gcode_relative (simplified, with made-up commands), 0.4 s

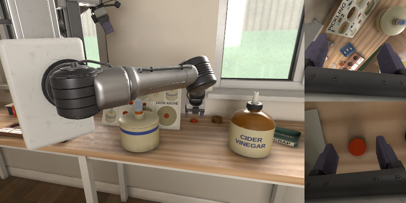R 689 14 47, 31 35 -88, 74 -67 0, 72. L 342 294 504, 35 -12 -93, -33 -94 0, 94. Base. Camera -50 -663 466, 53 78 -33, 82 -57 -3

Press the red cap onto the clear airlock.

T1 G91 G1 X3.3 Y2.5 Z-23.2 A0.0 B0.0 C0.0 S33.1
